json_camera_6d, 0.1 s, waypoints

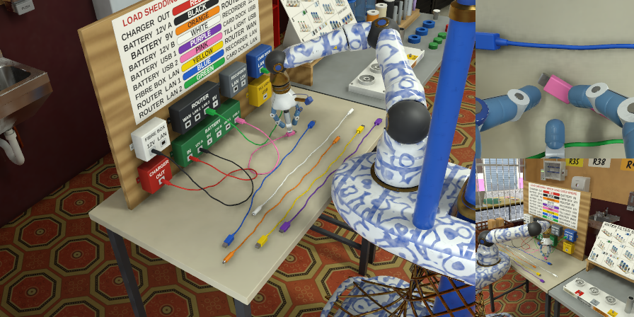R 175 -115 1700, 21 73 65, -83 49 -28, 28, tips 0 -22 147, 19 11 146, -19 11 147. Base. Camera 975, -8 -80 -60
{"arm": {"position": [0.175, -0.115, 1.700], "rotation": [0.522, 0.473, -0.710, -0.826, 0.488, -0.283], "gripper": 0.028, "thumb": [0.000, -0.022, 0.147], "index": [0.019, 0.011, 0.146], "middle": [-0.019, 0.011, 0.147]}, "base": [0.000, 0.000, 0.000]}

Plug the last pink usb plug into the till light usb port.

{"arm": {"position": [0.173, -0.114, 1.699], "rotation": [0.523, 0.473, -0.709, -0.826, 0.488, -0.283], "gripper": 0.021, "thumb": [0.000, -0.017, 0.145], "index": [0.013, 0.008, 0.143], "middle": [-0.013, 0.007, 0.144]}, "base": [0.000, 0.000, 0.000]}
